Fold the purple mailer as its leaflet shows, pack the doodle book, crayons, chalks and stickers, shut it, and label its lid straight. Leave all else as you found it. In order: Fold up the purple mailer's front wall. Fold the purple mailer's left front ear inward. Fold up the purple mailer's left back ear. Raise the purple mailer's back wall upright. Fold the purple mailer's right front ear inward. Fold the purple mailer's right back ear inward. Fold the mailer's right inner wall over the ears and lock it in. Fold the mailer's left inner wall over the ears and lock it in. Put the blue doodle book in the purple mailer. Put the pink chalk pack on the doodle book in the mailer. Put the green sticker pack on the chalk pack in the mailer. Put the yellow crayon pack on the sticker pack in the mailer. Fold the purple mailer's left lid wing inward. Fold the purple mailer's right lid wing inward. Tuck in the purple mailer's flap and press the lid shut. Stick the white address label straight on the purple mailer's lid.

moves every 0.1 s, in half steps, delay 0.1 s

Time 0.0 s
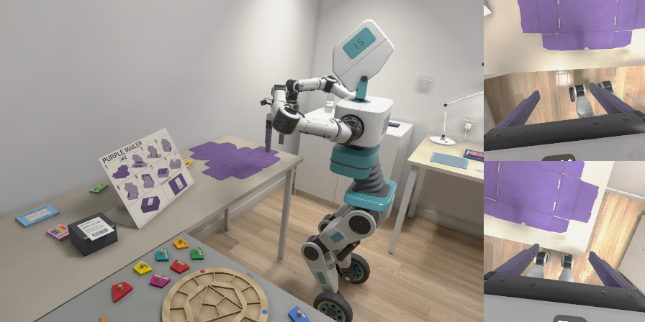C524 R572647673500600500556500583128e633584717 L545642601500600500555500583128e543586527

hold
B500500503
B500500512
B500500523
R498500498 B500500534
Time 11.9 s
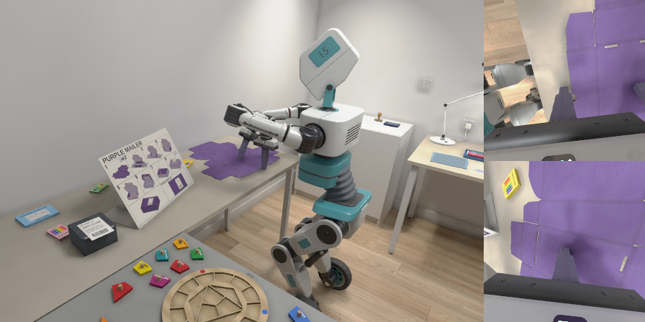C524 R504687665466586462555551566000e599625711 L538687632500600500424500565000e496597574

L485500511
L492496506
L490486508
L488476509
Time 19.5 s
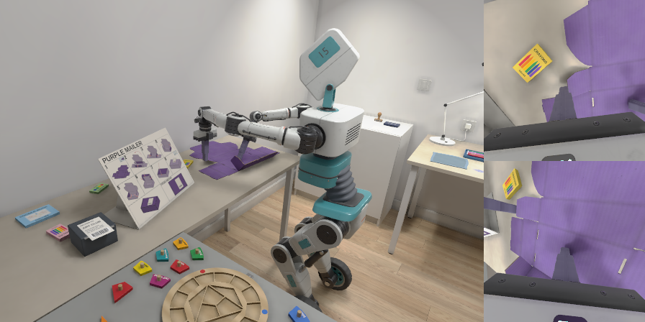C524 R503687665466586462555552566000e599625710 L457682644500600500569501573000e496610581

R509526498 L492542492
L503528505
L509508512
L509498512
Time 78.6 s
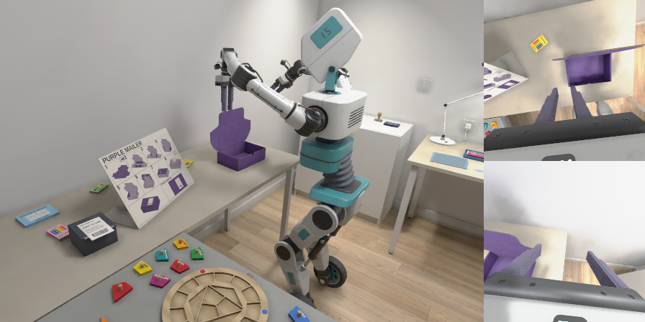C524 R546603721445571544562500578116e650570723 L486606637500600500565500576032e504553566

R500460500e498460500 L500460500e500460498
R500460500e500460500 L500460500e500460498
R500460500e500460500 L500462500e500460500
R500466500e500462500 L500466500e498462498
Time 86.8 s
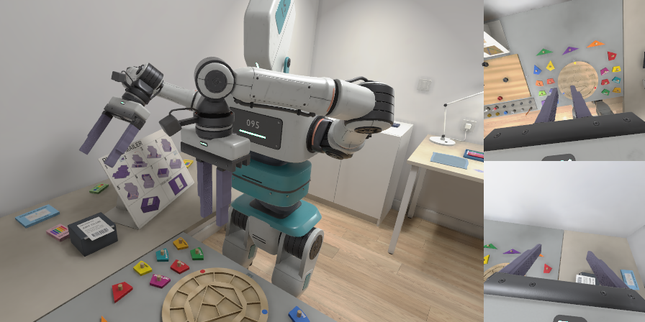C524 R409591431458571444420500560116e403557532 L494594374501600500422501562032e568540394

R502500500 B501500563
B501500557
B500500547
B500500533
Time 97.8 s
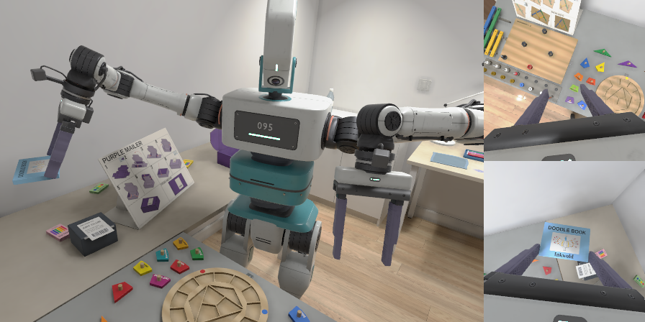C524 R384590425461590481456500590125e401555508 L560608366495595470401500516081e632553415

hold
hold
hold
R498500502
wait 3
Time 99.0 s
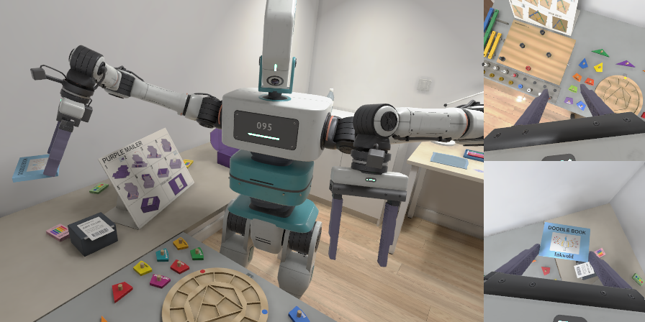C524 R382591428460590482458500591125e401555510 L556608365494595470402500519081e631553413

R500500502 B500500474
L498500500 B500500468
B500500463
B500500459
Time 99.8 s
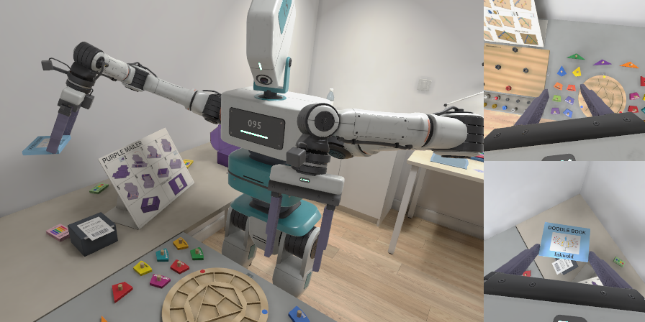C524 R368591467457590492481500598125e405555540 L522608364487595472409500541081e608552394

B500500438
B500500434
L498500500 B500500431
R500498502 B500500428
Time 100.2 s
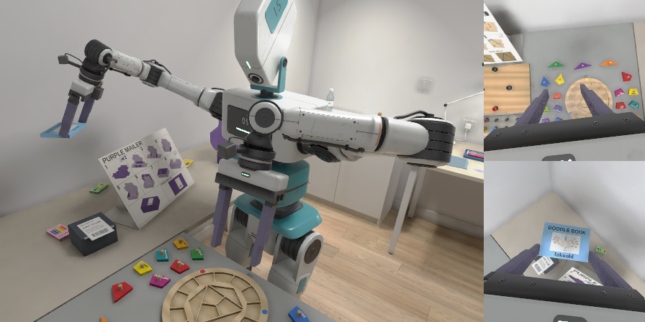C524 R363591505456590502503500600125e418555571 L491608370481595476421500561081e578552379

B500500425
B500500423
B500500422
B500500420
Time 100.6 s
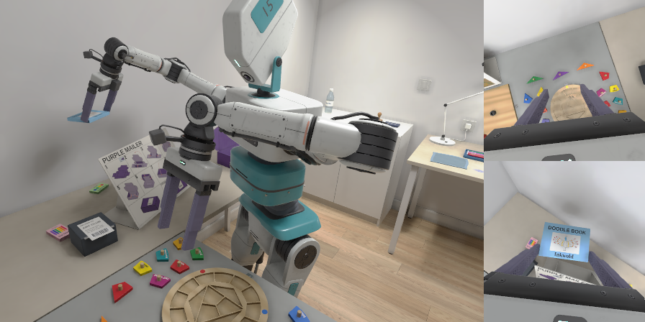C524 R368591546458590512527500596125e436555596 L460608384476595481437500578081e546552373

B500500418
B500500417
R502500500 B500500417
B500500417
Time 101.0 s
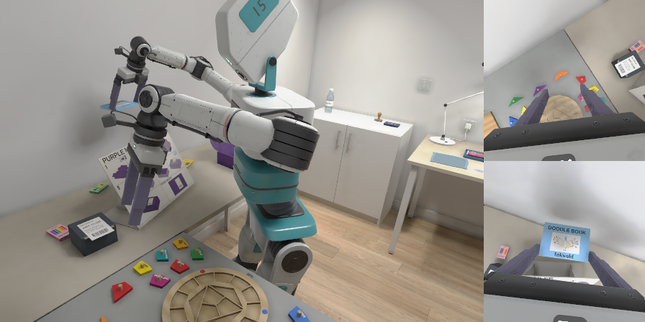C524 R384591587462590522551500586125e463555619 L431608408472595487459500591081e512552374

B500500417
B500500417
B500500418
B500500419
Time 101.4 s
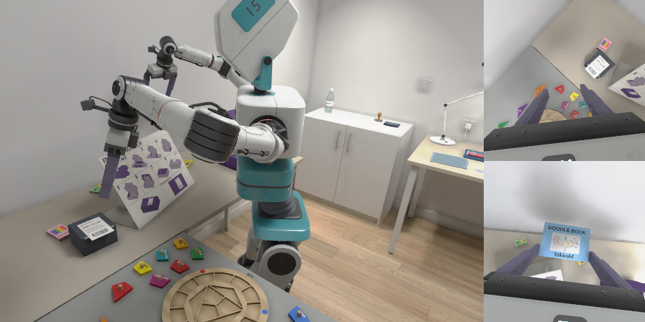C524 R406591619468590530569500572125e486555630 L412608433470595494481500598081e487552381

B500500421
B500500423
B500500425
B500500427
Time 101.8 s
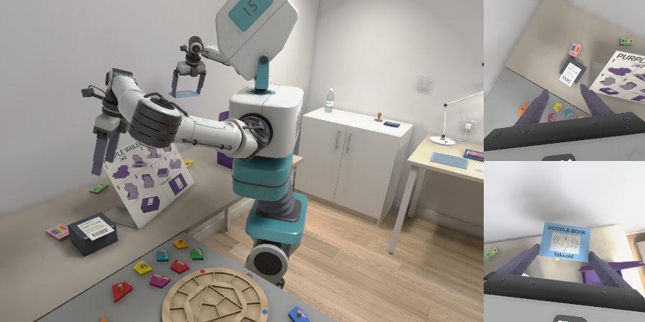C524 R442591649478590538586500551125e527555639 L397608470470595502508500600081e451552401

B500500430
B500500434
B500500437
R498500500 B500500441
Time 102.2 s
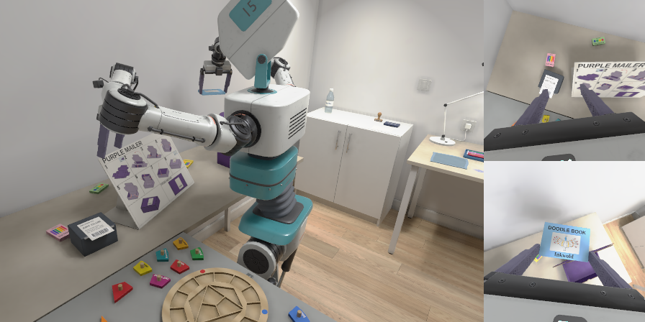C524 R474591665486590541595500532125e555555637 L392608499471595509529500596081e431552421

B500500445
B500500449
L500500498 B500500453
B500500457
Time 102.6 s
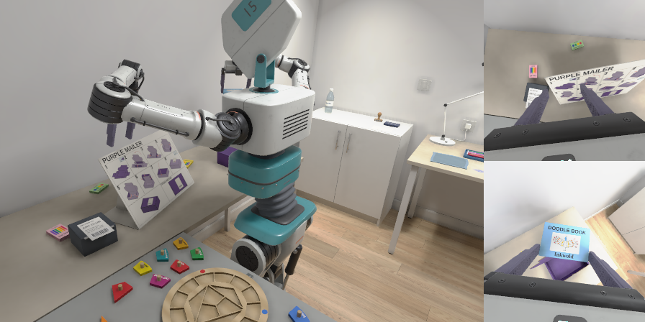C524 R501591673493590543599500516125e575555632 L393608522472595513544500590081e419552439

B500500462
R498498500 B500500467
B500500473
L500500498 B500500478
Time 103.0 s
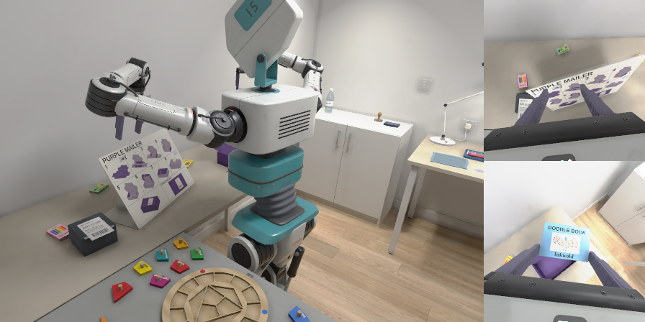C524 R518591676498590544600500505125e588555627 L395608537474595516553500585081e412552451

B500500483
R498500500 L498500498 B500500488
B500500494
hold
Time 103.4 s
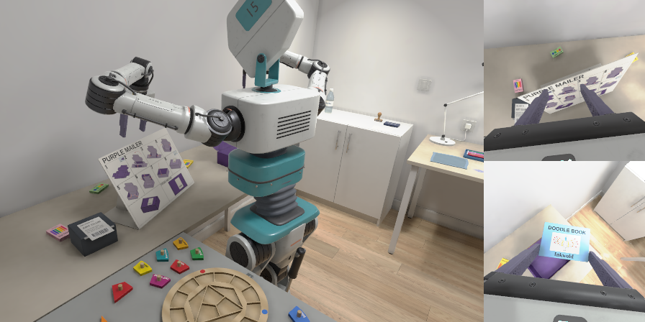C524 R525591676499590544600500502125e593555625 L397608542475595517557500582081e410553455

hold
hold
hold
R486512472500474500500 L470498481500498500530
R471528446500446500500 L437496461
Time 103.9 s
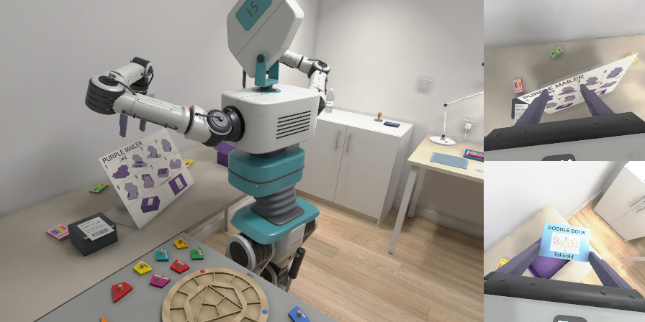C524 R524591676498590544600500504125e594556625 L396608541475595517557500582081e410554454

R471558446500438500500 L419496449500498500500
R478588460500438500500 L410494445500496500500
R485606474500438500500 L404496443
R489610483500440502500 L404496443498498500500e504512480
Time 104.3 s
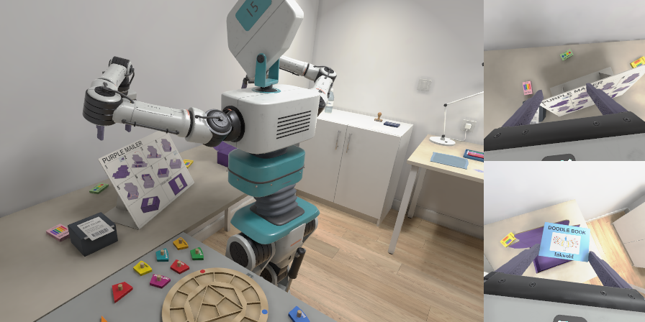C524 R518607665479590538587499550125e605566623 L377607530475595517555499584111e411560446

R491610486500452502500 L405502439498496500500e506508483
R493610486500466500500 L407510438e503512486
R493610484500482500500 L410524434500496502500
R493608484 L417534434
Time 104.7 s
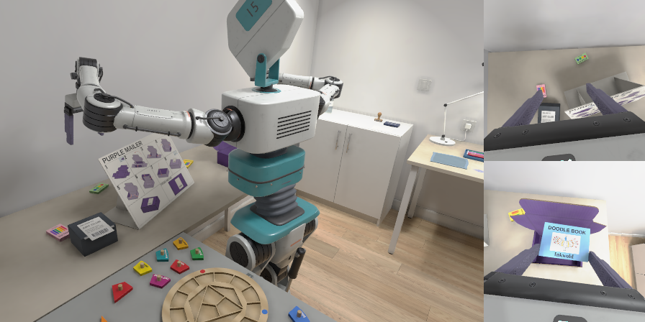C524 R516632662467590529566500575125e611574621 L356609516476596516553499585111e412563443

R493604486 L425548434498496502500
R493598486e482512508 L433560435
R494584488 L444572438500496500500
R494562490500500500500 L458584443500496500500
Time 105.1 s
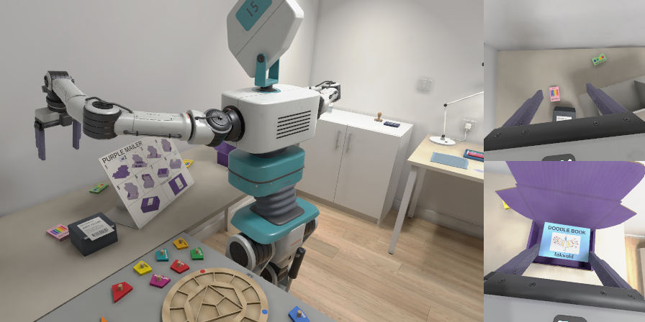C524 R515653659467590529565500576125e609577622 L342619503476596515552500586111e411567442

R497534493 L474594451
R500510500 L491600459500496502500
L504604466
L514604473500498500500
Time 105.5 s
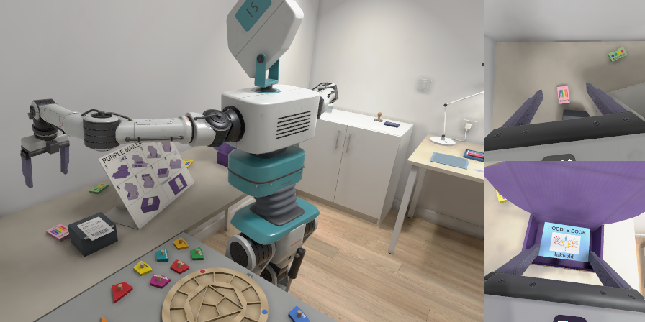C524 R514661658467590529565500576125e607579624 L335642491475596514549500587111e413575437

L520602476500496500500
L521596480
L518580484500498500500
L515562487500498498500
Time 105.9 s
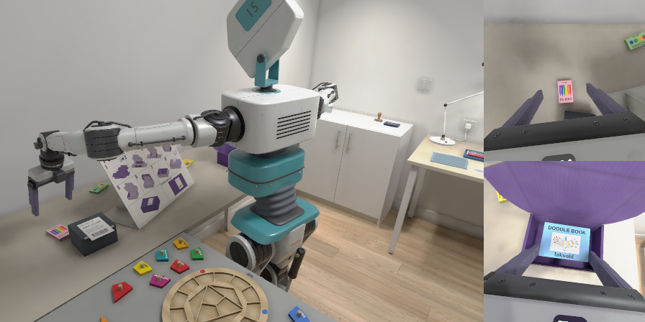C524 R514661658467590529565500576125e607579624 L339662486475596513547500588111e414578435

L508536492
hold
hold
hold
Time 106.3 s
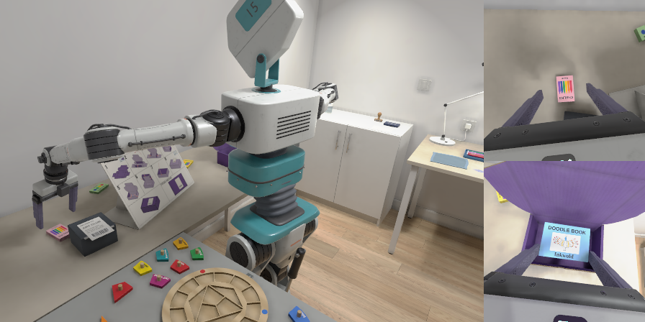C524 R514661658467590529565500576125e607579624 L341671484476596513547500589111e414579435

hold
hold
hold
L500498502
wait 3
R488534508 L500526502500500500497
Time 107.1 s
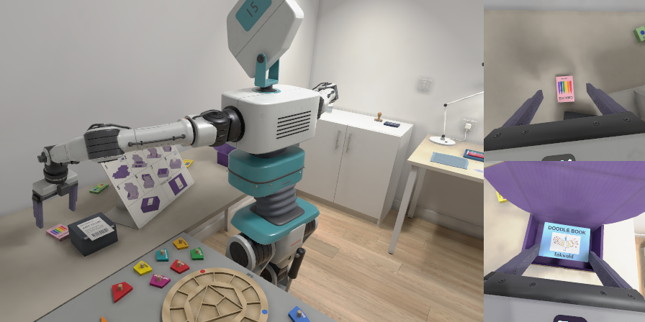C524 R514661658467590529565500576125e607579624 L341671485476596513547500589111e414579435

R480568514 L499550504
R483586513e480512508 L499560504e489514522
R490586508e464528512 L500554502500502500500
R495572505e471524510 L500544500
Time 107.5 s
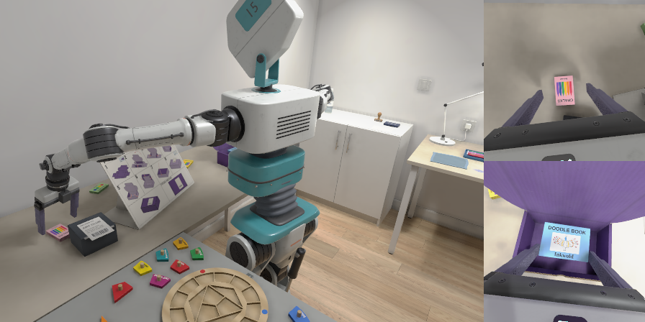C524 R511674660467590528565500576125e601582626 L341679485476596513547500589111e412581438

R495552505e476520507 L498532502500500502497
R497526503 L500518500
L500504498500500500497
hold
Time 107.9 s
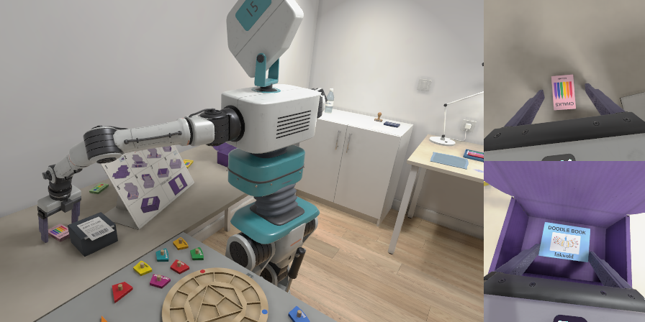C524 R510686661467590529565500576125e596586628 L341687485475596513547500588102e411583442

R500502500500500500503 L500500502500500500497
hold
L502500500500500500497
hold
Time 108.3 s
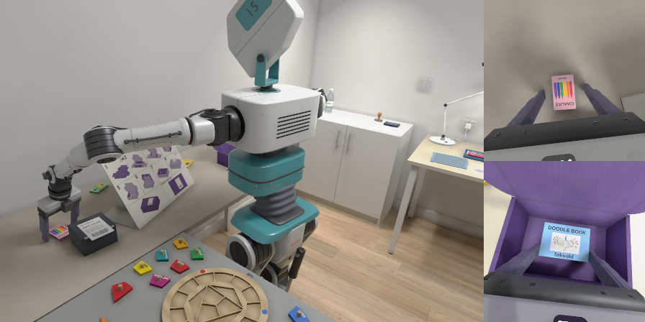C524 R510686661467590529565500576125e596586628 L341687486476596513547500588096e411583442

L500500500500500500497
hold
L500500500500500500497
hold
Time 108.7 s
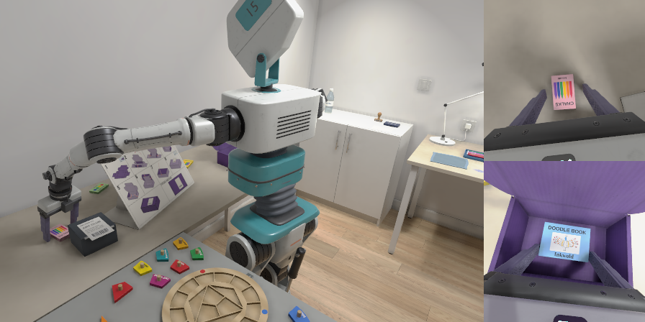C524 R510686661467590529565500576128e596587628 L341687486476596513547500588090e411583442

L500500500500500500497
hold
L500500500500500500497
hold
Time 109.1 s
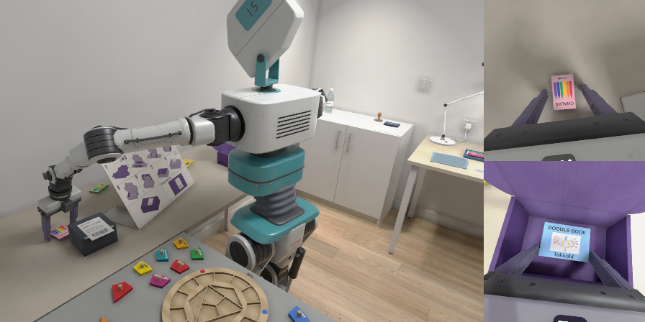C524 R510686661467590529565500576128e596587628 L341687486476596513547500588084e411583442

L500500500500500500497
hold
L500500500500500500497
hold
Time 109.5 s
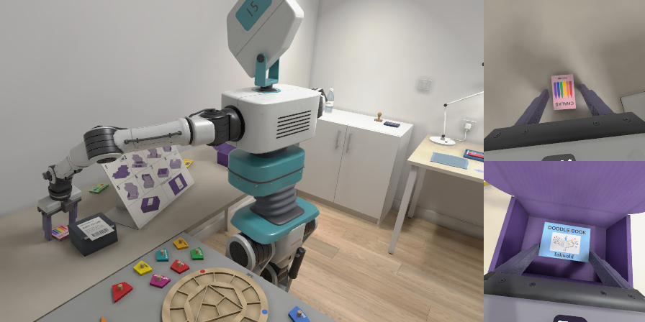C524 R510686661467590529565500576128e596586628 L341687486476596513547500588078e411583442

L500500500500500500497
hold
L500500500500500500497
hold
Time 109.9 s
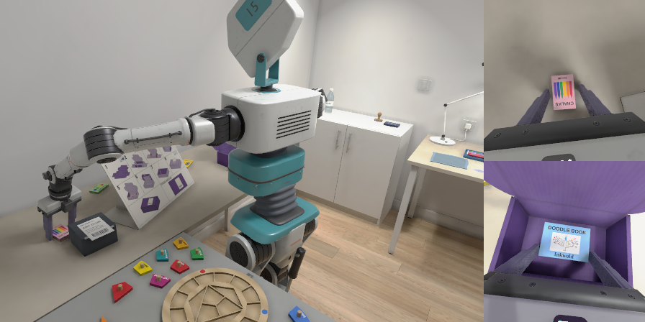C524 R510686661467590529565500576128e596586628 L341687486476596513547500588072e411583442

L500500500500500500497
hold
L500500500500500500497
hold
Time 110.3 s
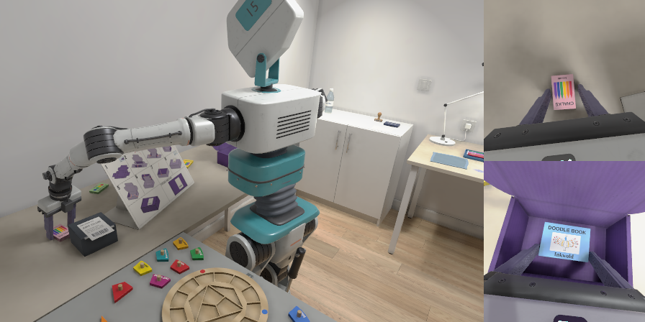C524 R510686661467590529565500576128e596586628 L341687486476596513547500588066e411583442

L500500500500500500497
hold
L500500500500500500497
hold
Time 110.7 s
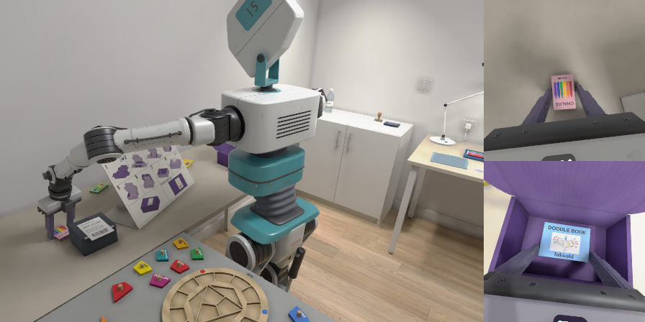C524 R510686661467590529565500576128e596586628 L341687486476596513547500588060e411583442

L500500500500500500497
hold
L500500500500500500497
hold
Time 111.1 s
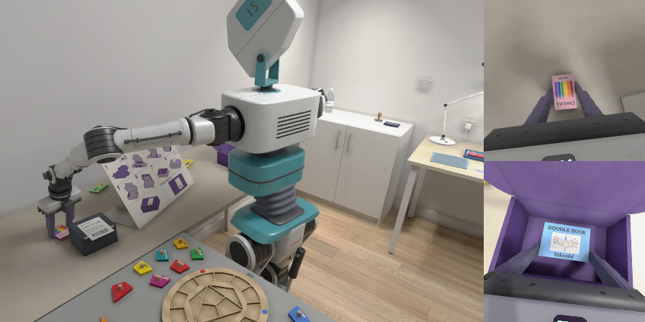C524 R510686661467590529565500576128e596586628 L341687486476596513547500588056e411583442

L500500500500500500497
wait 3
R500464500 L502462502
R500426500 L503422507
R502400498 L509398516500496500500
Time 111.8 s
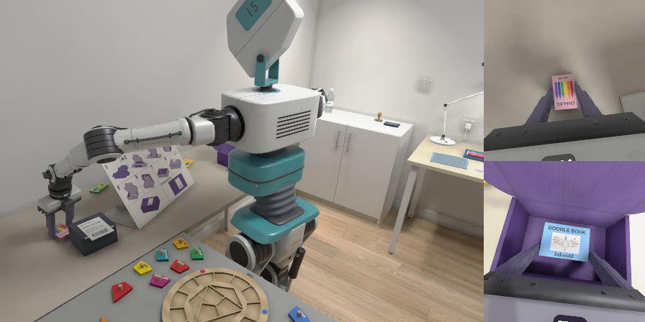C524 R510683661467590529565500576128e597585628 L341684486476596513547500588055e411582440

R503392495498504500500 L514390528500490500500
R505390489497520497500 L516388537500488500500
R511390480495536497497 L517390541500490500500
R512390474493544496500e494464501 L519392543500490498500
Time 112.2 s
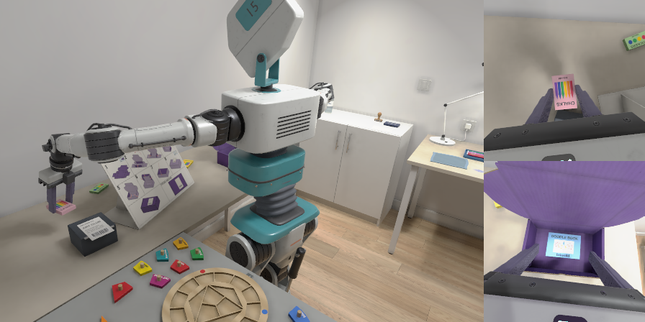C524 R511656659470590531573501568128e603577625 L344657492474596512541500591055e415578434

R512392472493546496500e487456503 L521392544500490498500
R512392472493546496500 L520392546500490500500
R512392472493546496497 L522392546500490500500
R512394472493544496500 L524396548498490498500
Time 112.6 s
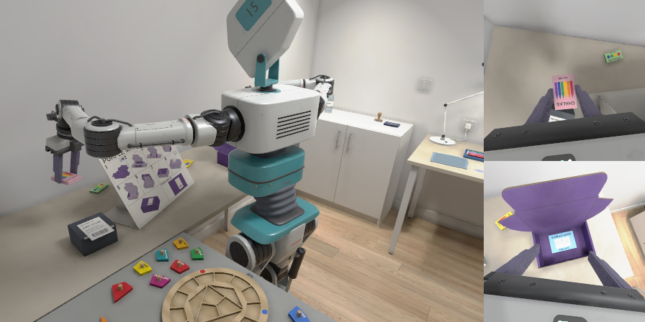C524 R514632653483593534592502539121e600568626 L349632502473596510534500594055e413574438

R512400474493544496497 L526402555498490498500e481458547
R511416480493546496500 L533416571500488500500e482454553
R508436483493542496497 L540434585500488500500e481458563
R504464491495526497500 L544462594500490500500e482466570
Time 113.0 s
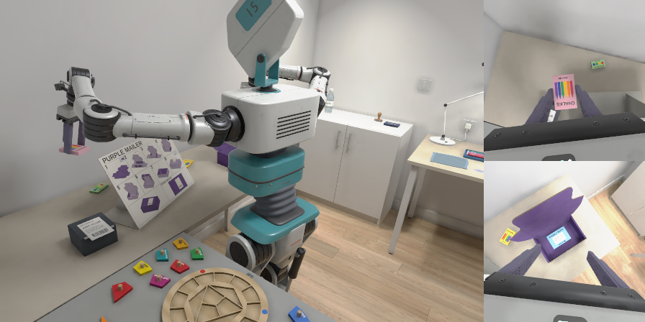C524 R517611648497595532600501506115e592559627 L356612516473596507525500597055e408565450

R500490498498510498497 L544484596500490500500e486472569
L540496585500490500500e492474562
R500502500500498500497 L532500565500490500500
R500500500 L517500535
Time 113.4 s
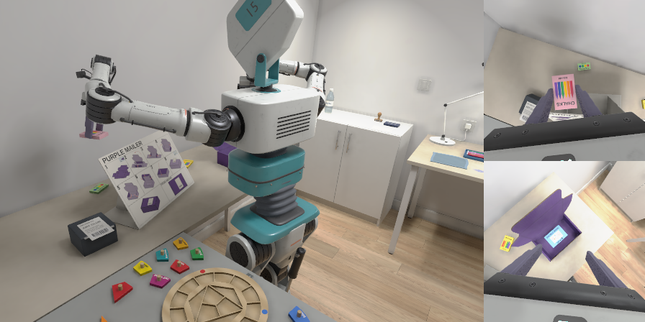C524 R517608647501595531600500498112e590558627 L364608534473596504518501598055e406560462

R500498500500500500497 L504500511
hold
hold
hold
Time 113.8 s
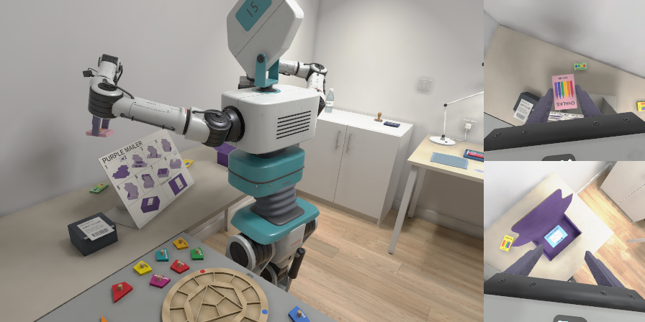C524 R517608647501595531600500499106e590558627 L366608539473596504516500599055e406559466

B500500504
B500500511
B500500519
B500500526
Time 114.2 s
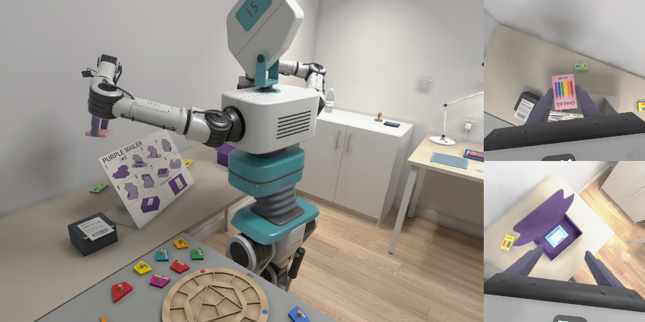C524 R514608646500595531600500501106e587558629 L365608535473596503514500599055e407559462

R498500500 L500500498 B500500533
B500500539
L498500498 B500500546
B500500552
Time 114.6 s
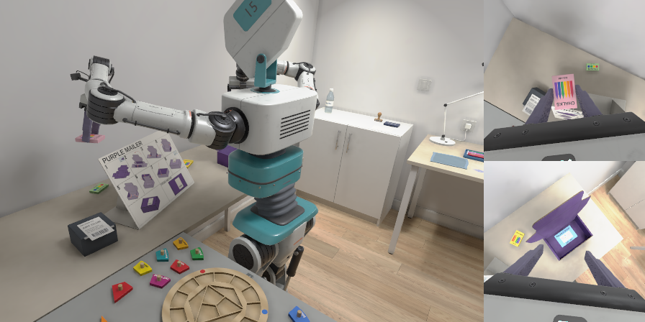C524 R498608643497595531599500512106e571558634 L363608516472596500503500600055e414559446

R498500500 L500500498 B500500558
B500500563
B500500568
R500500498 B500500571
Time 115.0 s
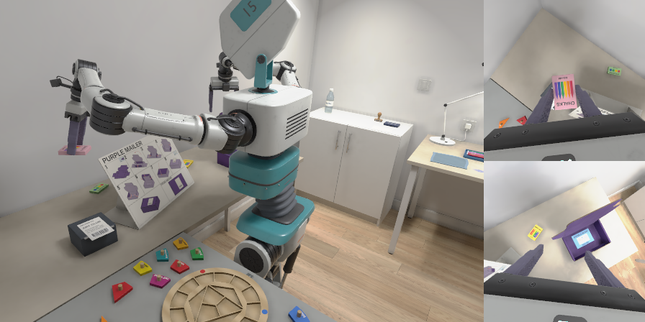C524 R473608634491595530595500530106e545558639 L364608484473596495484500599055e428559424

L500498498 B500500574
L500498498500498500500 B500500577
R500500500500498502500 B500500580
B500500581
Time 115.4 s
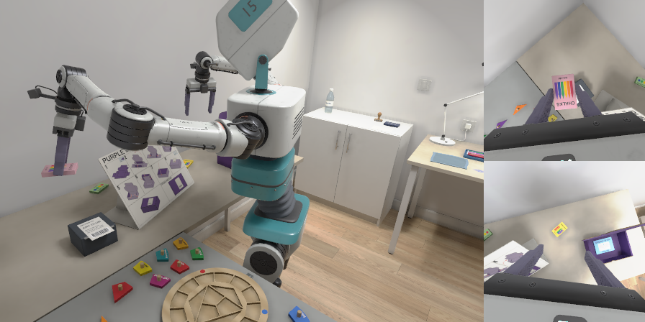C524 R445608616484595527586500552106e513558638 L374608444475596489461500592055e450559401

R500500500500500500500 B500500581
B500500580
B500500579
B500500578
